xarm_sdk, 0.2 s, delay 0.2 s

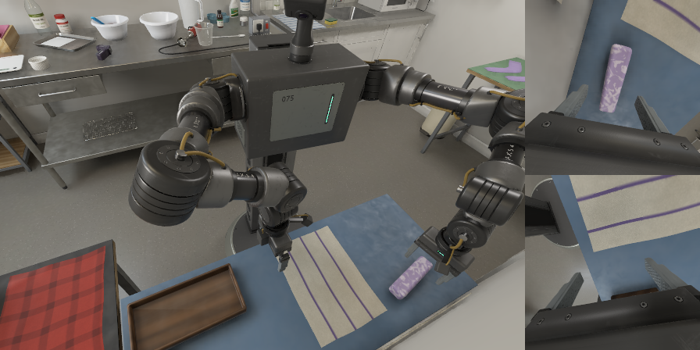R 383 -173 84, 0 1 -100, 99 10 0, 110. L 561 214 97, 0 0 -100, -95 -31 0, 84. Base. Camera 704 -333 772, -65 24 -73, 31 95 3
right.set_servo_cartesian([382.9, -172.9, 83.9, 179.9, -0.4, 95.9])
right.set_gripper_position(850)
left.set_servo_cartesian([560.7, 213.6, 96.5, 179.9, -0.1, -71.9])
left.set_gripper_position(647)
base.move(0.0, 0.0, 0.0)

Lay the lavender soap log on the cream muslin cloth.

right.set_servo_cartesian([382.8, -172.8, 83.8, 180.0, -0.4, 95.9])
left.set_servo_cartesian([561.5, 212.8, 88.2, 179.9, 0.0, -71.9])
